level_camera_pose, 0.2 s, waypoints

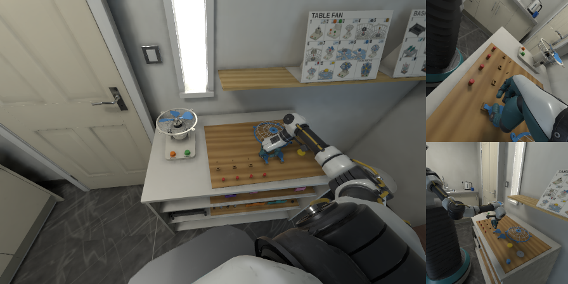R 282 640 468, 5 100 1, -100 5 -8, 5, tips 18 33 106, 18 61 107, 7 43 74, -10 40 66, -22 39 60. Base. Head -26 47. Camera 705, 0 74 67, 100 0 0
R571660367505600501400505492005t500500500i500500500m500500500r500500500l500500500 B500500500 E500500

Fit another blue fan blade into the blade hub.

R570660367505600500400505492004l501500499 B497493498
